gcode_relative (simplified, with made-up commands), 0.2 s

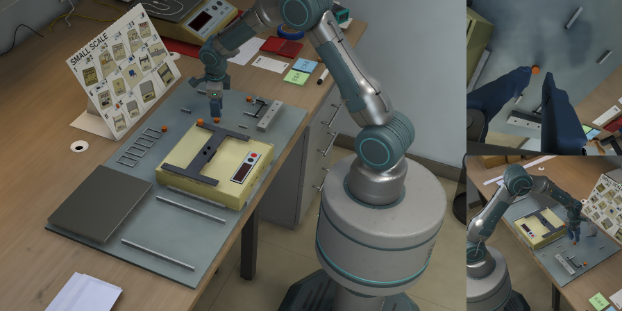R 605 -138 66, 7 -19 -98, 36 -91 20, 24. Base. Camera -149 1273 1259, 33 -67 -66, -89 -45 1

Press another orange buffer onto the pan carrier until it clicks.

G91 G1 X-0.2 Y-0.3 Z-9.7 A-0.1 B-0.1 C-0.4 S24.4
